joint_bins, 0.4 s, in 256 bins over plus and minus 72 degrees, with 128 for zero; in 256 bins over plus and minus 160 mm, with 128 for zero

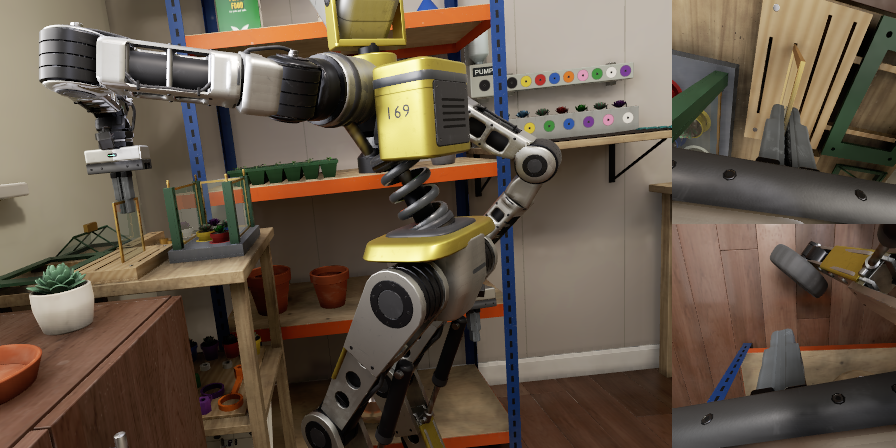R joints -58 10 4 99 -158 48 -150, -24 -270 528, -9 11 -99, 64 77 3, 0. L joints 111 60 -111 98 -81 85 -14, 452 321 958, 1 1 -100, 77 64 1, 3. Torso joints 380. Base. Camera -469 763 1033, 63 -76 -17, -77 -62 -10

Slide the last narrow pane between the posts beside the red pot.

128 128 128 129 128 128 128 1 141 134 128 135 133 139 116 0 127 128 128 128
